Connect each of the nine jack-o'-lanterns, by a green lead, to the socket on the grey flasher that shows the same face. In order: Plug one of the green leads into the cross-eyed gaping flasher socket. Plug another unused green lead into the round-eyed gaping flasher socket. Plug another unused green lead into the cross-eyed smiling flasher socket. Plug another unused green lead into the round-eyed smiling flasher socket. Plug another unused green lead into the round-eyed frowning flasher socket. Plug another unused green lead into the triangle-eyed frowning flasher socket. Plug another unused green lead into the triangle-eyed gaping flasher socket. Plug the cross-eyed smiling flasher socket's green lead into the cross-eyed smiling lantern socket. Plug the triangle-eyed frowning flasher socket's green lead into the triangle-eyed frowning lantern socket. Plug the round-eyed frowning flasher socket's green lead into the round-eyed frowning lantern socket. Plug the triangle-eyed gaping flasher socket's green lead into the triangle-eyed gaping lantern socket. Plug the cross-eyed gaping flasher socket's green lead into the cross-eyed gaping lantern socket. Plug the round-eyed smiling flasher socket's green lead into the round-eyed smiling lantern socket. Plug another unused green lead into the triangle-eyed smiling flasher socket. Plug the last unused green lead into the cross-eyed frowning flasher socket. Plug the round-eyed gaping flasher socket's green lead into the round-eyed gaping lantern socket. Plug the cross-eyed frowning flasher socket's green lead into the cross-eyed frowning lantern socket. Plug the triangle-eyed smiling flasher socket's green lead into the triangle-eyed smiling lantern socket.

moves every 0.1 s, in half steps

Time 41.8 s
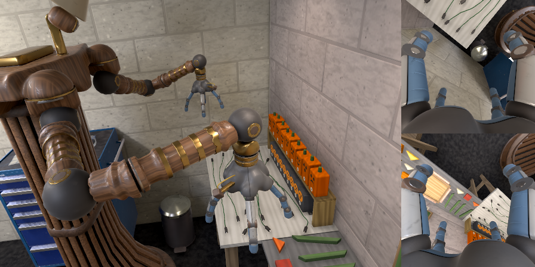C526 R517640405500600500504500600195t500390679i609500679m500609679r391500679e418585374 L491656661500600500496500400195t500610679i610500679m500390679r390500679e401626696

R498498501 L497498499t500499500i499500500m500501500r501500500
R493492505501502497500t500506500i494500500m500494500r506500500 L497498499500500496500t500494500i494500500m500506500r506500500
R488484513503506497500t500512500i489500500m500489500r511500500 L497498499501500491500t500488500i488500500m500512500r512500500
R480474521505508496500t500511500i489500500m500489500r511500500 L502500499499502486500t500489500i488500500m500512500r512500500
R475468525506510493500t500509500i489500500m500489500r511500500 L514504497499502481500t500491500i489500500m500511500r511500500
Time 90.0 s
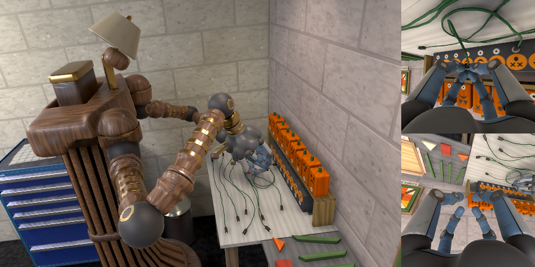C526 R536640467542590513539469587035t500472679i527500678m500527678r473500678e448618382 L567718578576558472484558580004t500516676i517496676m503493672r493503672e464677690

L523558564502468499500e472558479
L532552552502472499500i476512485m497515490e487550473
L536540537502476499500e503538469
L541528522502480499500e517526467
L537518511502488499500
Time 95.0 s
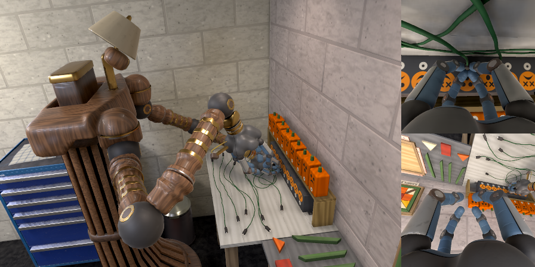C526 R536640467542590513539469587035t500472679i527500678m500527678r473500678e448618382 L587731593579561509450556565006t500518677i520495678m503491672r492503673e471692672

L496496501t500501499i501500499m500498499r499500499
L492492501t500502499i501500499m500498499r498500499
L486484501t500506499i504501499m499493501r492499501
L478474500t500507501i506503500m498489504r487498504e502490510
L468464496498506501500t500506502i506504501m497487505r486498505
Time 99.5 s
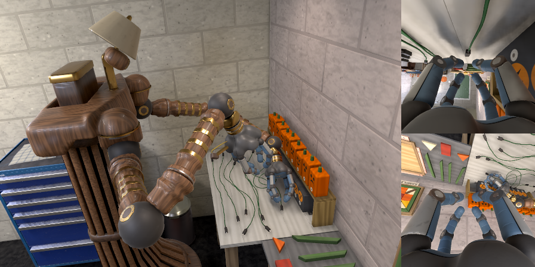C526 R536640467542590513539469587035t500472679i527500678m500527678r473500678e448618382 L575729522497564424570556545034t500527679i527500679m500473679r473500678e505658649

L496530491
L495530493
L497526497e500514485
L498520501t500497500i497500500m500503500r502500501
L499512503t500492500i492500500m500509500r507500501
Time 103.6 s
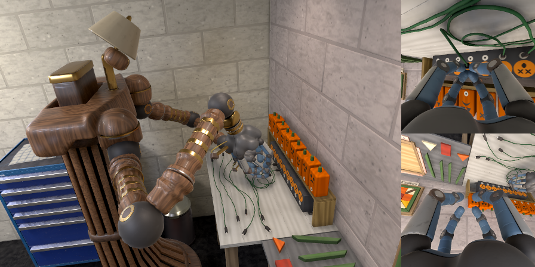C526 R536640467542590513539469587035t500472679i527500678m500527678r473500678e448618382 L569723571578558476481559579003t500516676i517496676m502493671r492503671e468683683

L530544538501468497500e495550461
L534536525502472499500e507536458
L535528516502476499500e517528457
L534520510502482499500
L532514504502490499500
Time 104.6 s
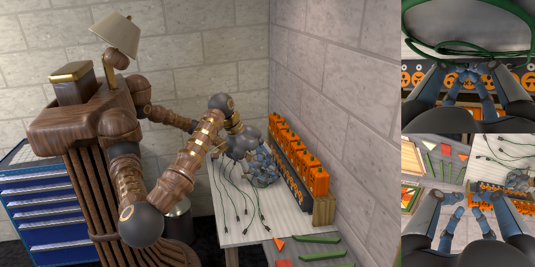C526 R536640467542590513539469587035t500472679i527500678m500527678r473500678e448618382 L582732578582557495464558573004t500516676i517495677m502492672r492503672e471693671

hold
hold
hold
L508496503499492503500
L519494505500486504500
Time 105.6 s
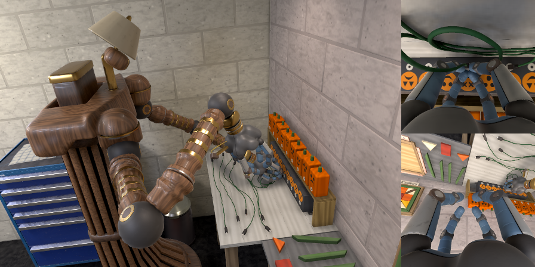C526 R536640467542590513539469587035t500472679i527500678m500527678r473500678e448618382 L586732578580560500457557570003t500515676i517495677m502492672r491503672e475693667

L515500505t500487492i478505487m498512492r512497492
L522502506t500485491i475505484m498515490r515497490e514488497
L525502507t500484490i474505483m498516489r516497489
L518502508
hold
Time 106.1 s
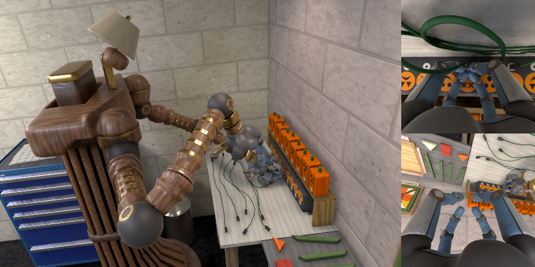C526 R536640467542590513539469587035t500472679i527500678m500527678r473500678e449618383 L588732578580560500457557570003t500515676i516495676m502493672r492503672e476691667

hold
L509500505
L499498503
L494498502
L492498501
hold
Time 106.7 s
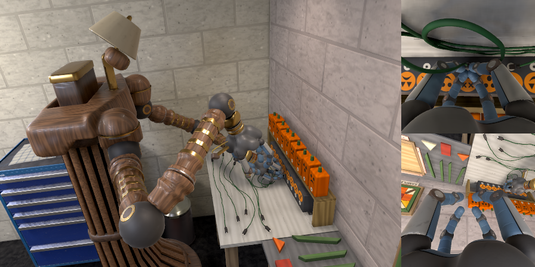C526 R537640467542590513539469587035t500472679i527500678m500527678r473500678e449618382 L588732578580560500457557570003t500515676i516495676m502492672r492503672e476692667

L494498500t500489494i481506489m498509494r509497495
Lt500490494i483506490m498508495r507497495
Lt500488493i480506488m498511493r510497493
Lt500490494i483504490m499509494r509498494
L498498501t500497498i494502497m500503498r503499498
L500498500t500501500i501500500m500499500r499500500
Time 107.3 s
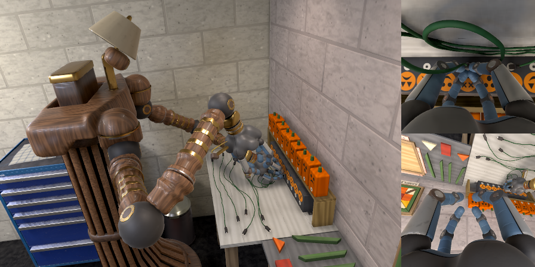C526 R536640467542590513539469587035t500472679i527500678m500527678r473500678e448618382 L588732578580560500457557570004t500516677i517494677m502492673r491503673e476692667

Lt500501500i501500500r499500500
Lt500502500i502500500m500498500r498500500
L496496501t500502500m500498500r498500500
L492492501t500506500i505502500m500492501r493499501
L486482501t500509501i506504501m499488504r489498504
L478474500t500507501i506504501m498487505r488498505
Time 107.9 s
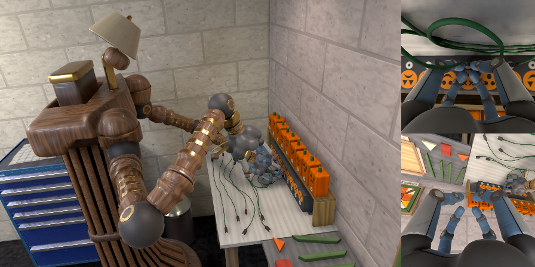C526 R536640467542590513539469587035t500472679i527500678m500527678r473500678e448618382 L586730578580560500458557570019t500523677i523496678m502484674r484502674e475692667

L466464496500504500500i504503501m498490504r490498504
L454458486500508500500t500501501i502502501m499494503e499484518
L440456474500518500500m500496502r496499502
L429460462501528502500i501501500r498500501
L428468445499532503500
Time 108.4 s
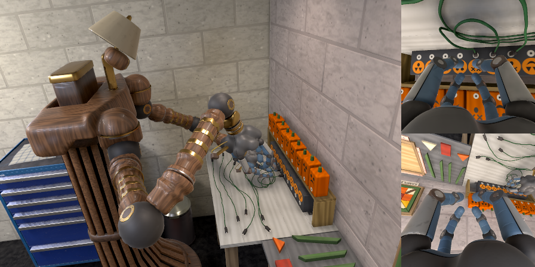C526 R536640467542590513539469587035t500472679i527500678m500527678r473500678e448618382 L572719572579560489467557575034t500527679i527499679m500474679r474500679e473688674

L436478431499534503500m500499500e509476512
L447488416499536503500e523474499
L457494409499536503500e532478487
L465498406499536503500e537478479
L468500405499536503500
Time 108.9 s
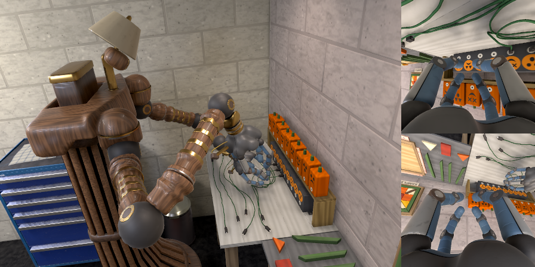C526 R536640467542590513539469587035t500472679i527500678m500527678r473500678e448618382 L559716548570562464492557582035t500527679i527500679m500473679r473500679e479682672

L473502405499536503500
L474502403499536503500
L477502404501536502500e553464460
L477502404501536502500e554458457
L477506404499536503500e551460449
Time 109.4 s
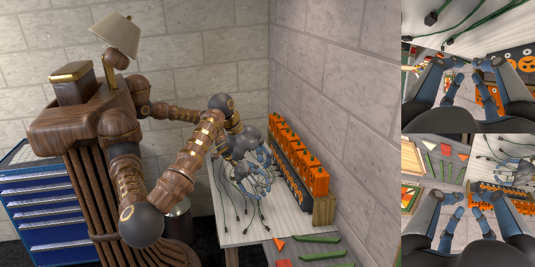C526 R536640467542590513539469587035t500472679i527500678m500527678r473500678e448618383 L551717520553563444518556581035t500527679i527500679m500473679r473500679e492674661

L481510404499534503500e549462446
L487516415501532502500e546464443
L494520425500528500500e540464445
L502524441498524501500e535466452
L506526455499520503500
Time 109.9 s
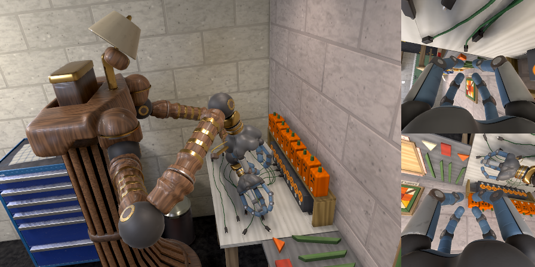C526 R536640467542590513539469587035t500472679i527500678m500527678r473500678e449618383 L548723497535564432539556573035t500527679i527500679m500473679r473500679e504665647

L508522471500512500500
L509516484500506500500
L503510492
hold
hold
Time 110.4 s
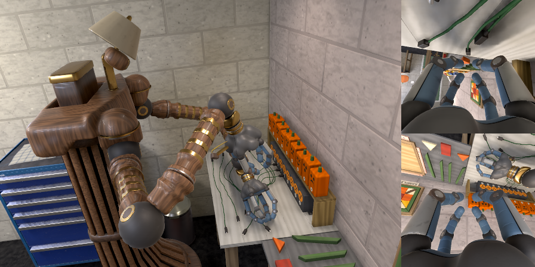C526 R536640467542590513539469587035t500472679i527500678m500527678r473500678e449618383 L550727492530565430543557570035t500527679i527500679m500473679r473500679e506663642

hold
hold
L499512496499498498500
L500524494499496498500
L500530494500494500500
L500528494500494500500
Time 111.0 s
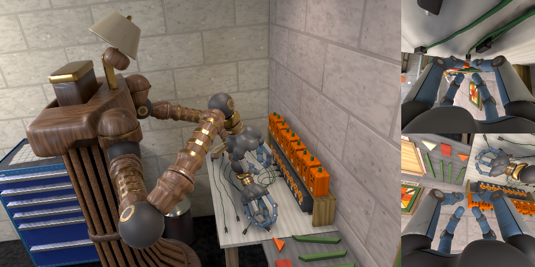C526 R536640467542590513539469587035t500472679i527500678m500527678r473500678e449618383 L550733490532565431541557572035t500527679i527500679m500473679r473500679e505668640

L499526498
L498522501t500497500i498500500m500503500r503500500
L499512503t500492500i492500500m500508500r508500500
L496510501t500498501i497501500m500504500r503500500
L498510501t500494497i489502495m500513494r513500494
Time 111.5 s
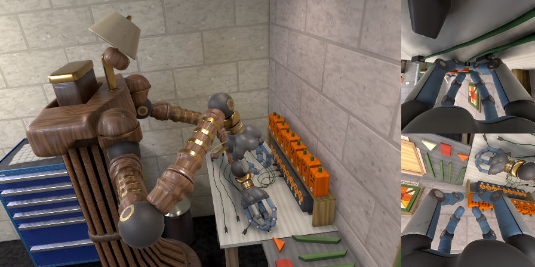C526 R536640467542590513539469587035t500472679i527500678m500527678r473500678e449618383 L550737490533564431540556572021t500519677i521498678m500478679r478500679e503672639

Lt500488493i479502488m500522487r522500487
Lt500484490i473503483m500528482r528500482
Lt500486492i476505485m500519487r519500487
L496500501i478508486m499515490r515498490
hold
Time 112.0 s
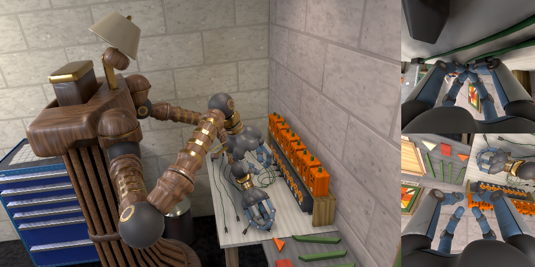C526 R536640467542590513539469587035t500472679i527500678m500527678r473500678e449618383 L550737490533564431540556572004t500515675i516494675m502491671r492502671e503673638

hold
L496488501i478509486
L496472501
L498454501500494500500t500489494i481509489m498511493r511498493
L497440503499488498500t500493496i486510492m498506496r506498496e503492501
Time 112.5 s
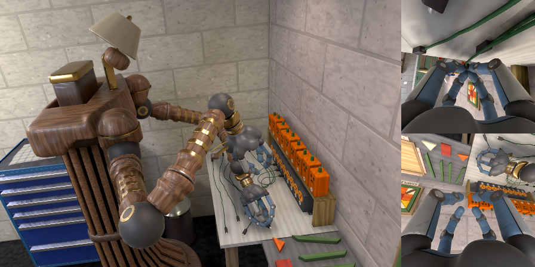C526 R536640467542590513539469587035t500472679i527500678m500527678r473500678e449618383 L550731490535565432538556573004t500515675i517495676m502492671r492502672e504671639

L499422507499482498500t500491495i484510491m498508495r508498495e503494501
L501410514499476498500t500492495i485510491m498506496r506498496e503494501
L504410531497472499500t500490494i483510490m498509495r509497494e500494511
L509416550497472497500t500488493i480510488m498512493r512497492
L516436571499472496500t500486491i477510485m498514490r515497490
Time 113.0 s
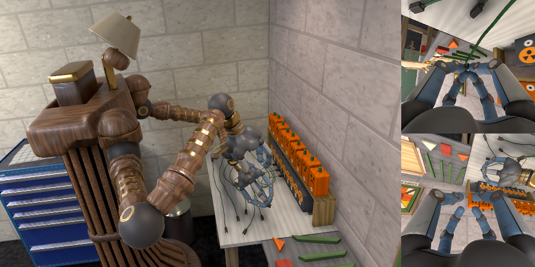C526 R536640467542590513539469587035t500472679i527500678m500527678r473500678e449618383 L552708499551563441521557579004t500516676i517495676m502492672r492503672e503670643

L520456587499472496500
L520478593499472498500t500485491i477511485m498514490r515497490e474510549
L522494597499472498500e470514549
L522510597500472496500e465524546
L521522595500472496500e461532543
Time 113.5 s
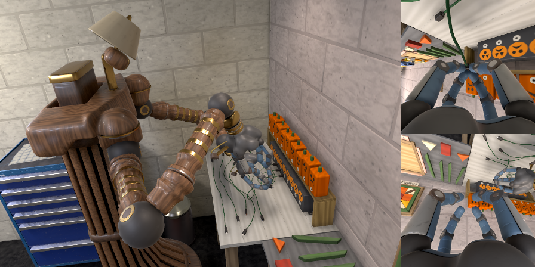C526 R536640467542590513539469587035t500472679i527500678m500527678r473500678e448618382 L559705525567561457501557582004t500516676i516496676m502493671r492503671e495673657

L520532593499472498500e458536536
L520542589499470498500e456540530
L519552585501470497500
L519556581501472497500
L524558577501472497500t500487492i480512487m498511492r512497492
